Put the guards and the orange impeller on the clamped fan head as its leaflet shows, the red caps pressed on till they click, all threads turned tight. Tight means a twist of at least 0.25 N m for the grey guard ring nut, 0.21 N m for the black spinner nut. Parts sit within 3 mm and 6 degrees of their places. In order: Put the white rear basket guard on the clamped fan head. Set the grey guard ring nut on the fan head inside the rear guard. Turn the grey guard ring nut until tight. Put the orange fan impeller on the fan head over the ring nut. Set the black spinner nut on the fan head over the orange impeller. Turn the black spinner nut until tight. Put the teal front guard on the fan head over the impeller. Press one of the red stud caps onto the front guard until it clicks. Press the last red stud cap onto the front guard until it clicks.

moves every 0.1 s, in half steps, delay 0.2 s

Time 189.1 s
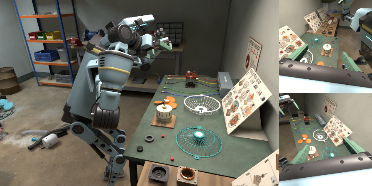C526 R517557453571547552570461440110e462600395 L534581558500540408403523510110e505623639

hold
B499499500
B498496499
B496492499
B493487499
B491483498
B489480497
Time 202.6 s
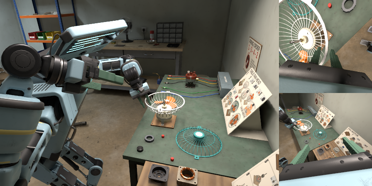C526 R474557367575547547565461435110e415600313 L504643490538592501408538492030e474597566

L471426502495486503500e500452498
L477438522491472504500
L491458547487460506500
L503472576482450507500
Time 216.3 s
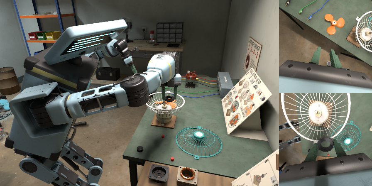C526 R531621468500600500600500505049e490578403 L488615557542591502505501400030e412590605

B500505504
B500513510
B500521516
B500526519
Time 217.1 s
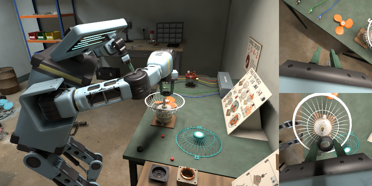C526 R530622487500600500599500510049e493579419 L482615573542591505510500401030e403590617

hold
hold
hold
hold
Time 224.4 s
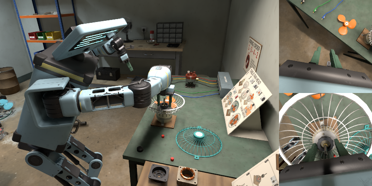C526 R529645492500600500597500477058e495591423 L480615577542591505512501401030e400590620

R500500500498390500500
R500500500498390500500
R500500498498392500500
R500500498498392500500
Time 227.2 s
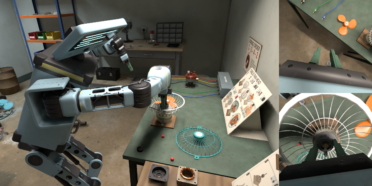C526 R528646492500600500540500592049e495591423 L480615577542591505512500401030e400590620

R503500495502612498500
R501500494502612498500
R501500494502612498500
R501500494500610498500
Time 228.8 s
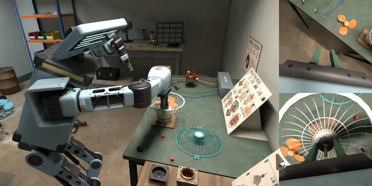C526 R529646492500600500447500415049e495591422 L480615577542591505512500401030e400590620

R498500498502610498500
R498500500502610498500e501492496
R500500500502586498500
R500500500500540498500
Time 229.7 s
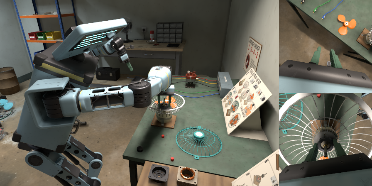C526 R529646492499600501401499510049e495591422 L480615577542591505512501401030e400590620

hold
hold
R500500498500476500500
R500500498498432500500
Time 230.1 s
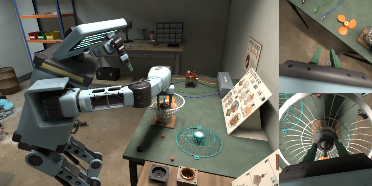C526 R528646492500600501401500510058e495591422 L480615577542591505512501401030e400590620

R500500500498402500500
R500500502498392500500
R500500500498392500500
R500500500498390500500
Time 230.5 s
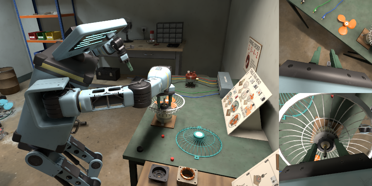C526 R529646492500600501409500458058e495591422 L480615577542591505512501401030e400590620

R500500500498390500500
R500500500498392500500
R500500500498392500500
R500500500498390500500
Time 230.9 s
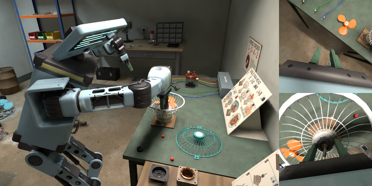C526 R529646492500600500469500405058e495591422 L480615577542591505512501401030e400590620

R500500500498392500500
R500500500498392500500
R500500500498390500500
R500500500498390500500
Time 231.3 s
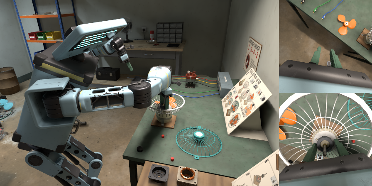C526 R529646492500600500539500408058e495592422 L480615577542591505512501401030e400590620

R500500500498392500500
R500500500498392500500
R500500500498390502500
R500498500498392502500
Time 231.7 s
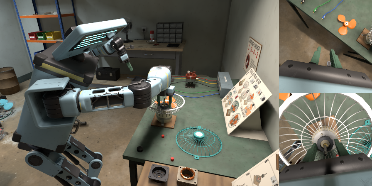C526 R529646492500600500597500477058e495592422 L480615577542591505512501401030e400590620

R500498500498390500500
R500500500498390500500
R500500500498392500500
R500500500498392500500
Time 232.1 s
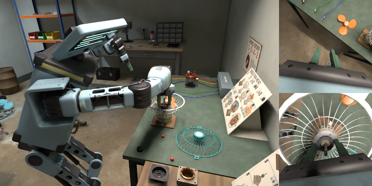C526 R529646492500600500588500547058e495592422 L480615577542591505512501401030e400590620

R500500500498390500500
R500500500498392500500
R500500500498392500500
R500500500498392502500
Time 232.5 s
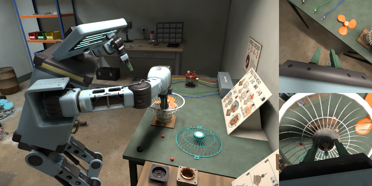C526 R529646492501600500526500597058e495592422 L480615577542591505512501401030e400590620

R500500500498390502500
R500500500498392500500
R500500500500416500500
R500500500500458500500
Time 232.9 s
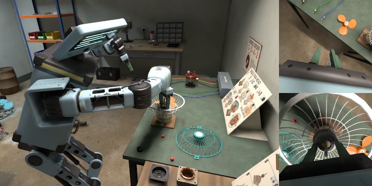C526 R529646492500600500447500585058e495592422 L480615577542591505512501401030e400590620

hold
hold
R500498500500502500479
hold
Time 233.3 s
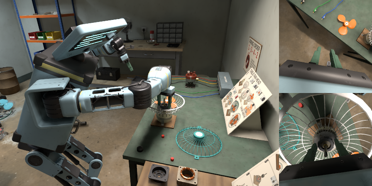C526 R528646492500600501419500558058e495592422 L480615577542591505512501401030e400590620

R500500500500500500500
hold
R502500500500524500500
R502500500500568500500
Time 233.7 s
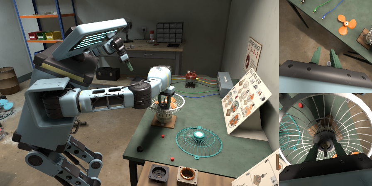C526 R528646492500600501419500558049e495592422 L480615577542591505512501401030e400590620

R502500498502598500500
R502500498502610500500
R502500498502610500500
R502500498502610498500e499494496
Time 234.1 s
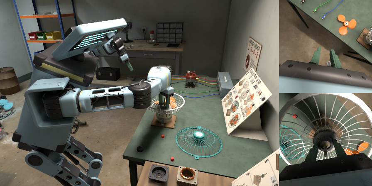C526 R528646492500600500460500592049e495592422 L480615577542591505512500401030e400590620

R503500496504610499500
R503500496504612499500
R503500496504612499500
R503500495502612498500
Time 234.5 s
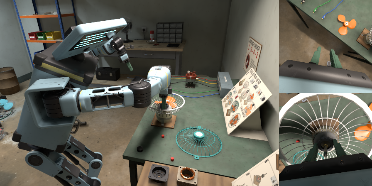C526 R528646492500600500530500595049e495591423 L480615577542591505512500401030e400590620

R503500495502610498500
R501500494502610498500
R501500494502610498500
R501500494500612498500
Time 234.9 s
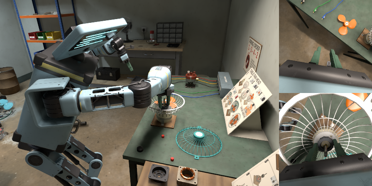C526 R528646493499600500590501543049e495592423 L480615577542591505512500401030e400590620

R499500494500610500500
R499500494500610500500e499492494
R499500494500612500500
R497500493500610500500
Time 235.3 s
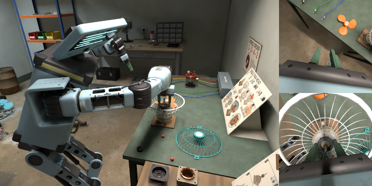C526 R529646493500600501593501463049e495592422 L480615577542591505512500401030e400590620

R497500493500610502500
R497502495502610502500
R497502495502610502500
R497500495502610502500
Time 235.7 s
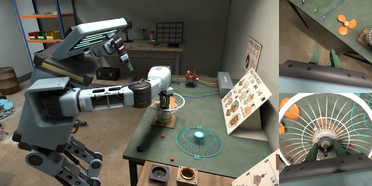C526 R529646492501600500535500406049e495591422 L480615577542591505512500401030e400590620

R496500497504610501500
R496500497504610501500
R496500497504610501500
R498500498502610500500
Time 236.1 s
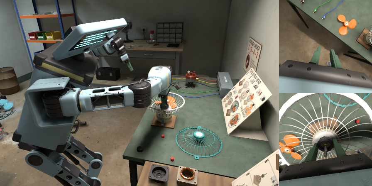C526 R529646492500600500456500410049e495591422 L480615577542591505512500401030e400590620

R498500498502610498500
R498500498502610498500
R498500500502584498500
R500500500502542498500
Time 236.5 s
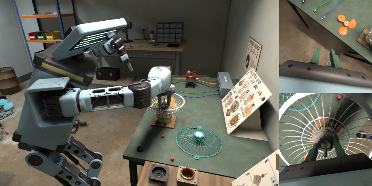C526 R529646492500600500404500472049e495592422 L480615577542591505512500401030e400590620

hold
R500500498
hold
R500500498498500500510
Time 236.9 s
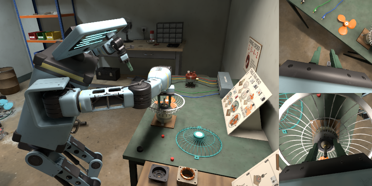C526 R529646492500600501401500510049e495592422 L480615577542591505512501401030e400590620

R500500500498500500509
R500500500
hold
R500500500500478500500
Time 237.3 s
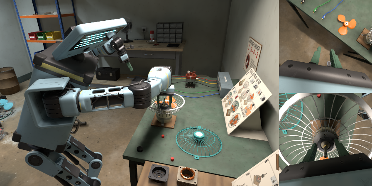C526 R529646492500600500401500510058e495592422 L480615577542591505512501401030e400590620

R500500500500436500500
R500500500500406500500
R500500500498398500500
R500500500498398500500
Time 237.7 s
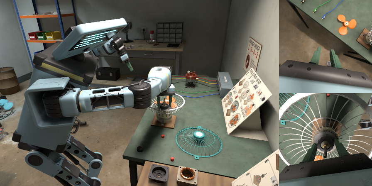C526 R529646492500600501402500479058e495592422 L480615577542591505512501401030e400590620

R500500500498398500500
R500500500498398500500
R500500502498398500500
R500500502500398500500
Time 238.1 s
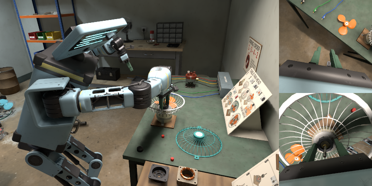C526 R529646492500600500445500417058e495592422 L480615577542591505512501401030e400590620

R500500500500398500500
R500500498498396500500
R500500500498396500500
R500500502498398500500
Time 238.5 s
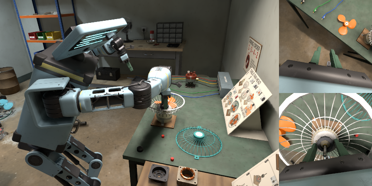C526 R529647492500600500519501402058e495592422 L480615577542591505512501401030e400590620

R500500500498398500500
R500500500498398500500
R500500500500396500500
R500500500500396500500
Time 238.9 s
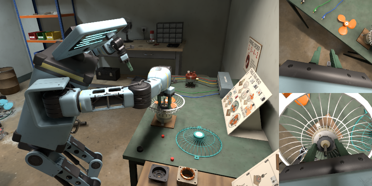C526 R528647492500600500582500443058e495592422 L480615577542591505512501401030e400590620

R500500500498398500500
R500500500498398500500
R500500500498398500500
R500500500498398500500
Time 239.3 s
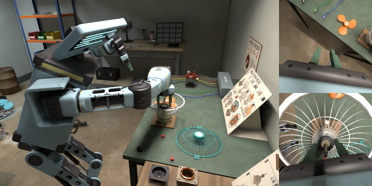C526 R528647492500600500599500517058e495592422 L480615577542591505512501401030e400590620

R500500500498398500500
R502500500498398500500
R502500500498398500500
R500500500498396500500
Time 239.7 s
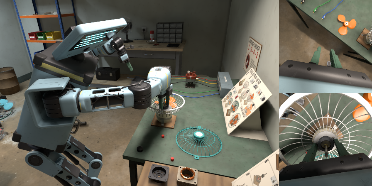C526 R528647492501600500559499581058e495592422 L480615577542591505512501401030e400590620

R498500502498396502500
R500500500498398502500
R500500500498398500500
R500500500500420500500
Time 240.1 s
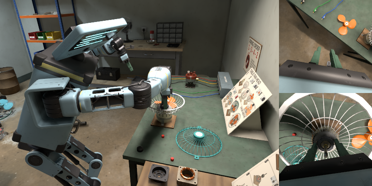C526 R528647492500600500485500599058e495592422 L480615577542591505512501401030e400590620

R500500500500462500500
hold
hold
R500500500500500500479
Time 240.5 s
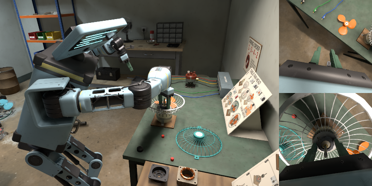C526 R529647492500600501443499582058e495592422 L480615577542591505512501401030e400590620

hold
hold
hold
R500500500500524500500
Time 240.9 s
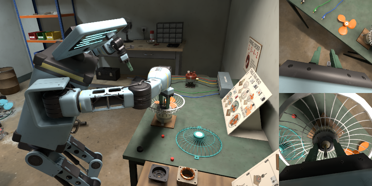C526 R528647492500600501443499582048e495592422 L480615577542591505512501401030e400590620

R500500500500564500500
R500500500500592500500
R500500500502600500500
R500500500502600500500e499492496
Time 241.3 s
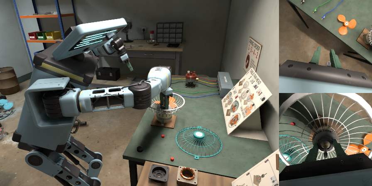C526 R528647492500600500471500596048e495592422 L480615577542591505512501401030e400590620

R500500500502602498500
R500500500504602499500
R500500498504602499500
R500500498504602499500
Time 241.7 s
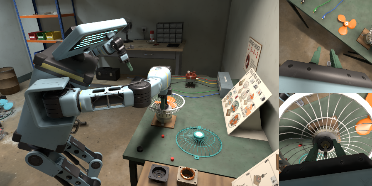C526 R528647492500600499554501584048e495591423 L480615577542591505512500401030e400590620

R500500498502602498500
R500500498503600496500
R500500498503600496500
R500500498503602496500
